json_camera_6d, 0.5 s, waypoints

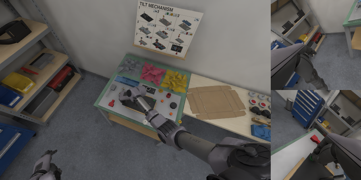R -91 100 937, -7 49 87, -98 -18 2, 0, tips 14 43 123, 21 50 125, 5 47 123, -11 40 64, -27 38 58. L -448 408 664, 0 50 87, 58 71 -41, 96, tips 15 12 123, 26 -105 124, 5 -106 125, -16 -106 122, -40 -102 103. Base. Head -36 60. Camera 1668, 0 -50 -87
{"right": {"position": [-0.091, 0.100, 0.937], "rotation": [-0.162, 0.855, -0.492, -0.984, -0.176, 0.019], "gripper": 0.000, "thumb": [0.014, 0.043, 0.123], "index": [0.021, 0.050, 0.125], "middle": [0.005, 0.047, 0.123], "ring": [-0.011, 0.040, 0.064], "little": [-0.027, 0.038, 0.058]}, "left": {"position": [-0.448, 0.408, 0.664], "rotation": [0.814, -0.504, 0.290, 0.581, 0.706, -0.406], "gripper": 0.096, "thumb": [0.015, 0.012, 0.123], "index": [0.026, -0.105, 0.124], "middle": [0.005, -0.106, 0.125], "ring": [-0.016, -0.106, 0.122], "little": [-0.040, -0.102, 0.103]}, "base": [0.000, 0.000, 0.000], "head": [-0.620, 1.049]}

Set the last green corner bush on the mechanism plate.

{"right": {"position": [-0.089, 0.111, 0.954], "rotation": [-0.162, 0.856, -0.492, -0.985, -0.174, 0.022], "gripper": 0.000, "thumb": [0.025, 0.093, 0.081], "index": [0.019, 0.019, 0.106], "middle": [0.005, 0.023, 0.105], "ring": [-0.011, 0.040, 0.058], "little": [-0.027, 0.038, 0.055]}, "left": {"position": [-0.447, 0.409, 0.664], "rotation": [0.814, -0.504, 0.290, 0.581, 0.705, -0.406], "gripper": 0.096, "thumb": [0.015, 0.012, 0.123], "index": [0.026, -0.105, 0.124], "middle": [0.005, -0.106, 0.125], "ring": [-0.016, -0.106, 0.122], "little": [-0.040, -0.102, 0.103]}, "base": [0.000, 0.000, 0.000], "head": [-0.618, 1.049]}
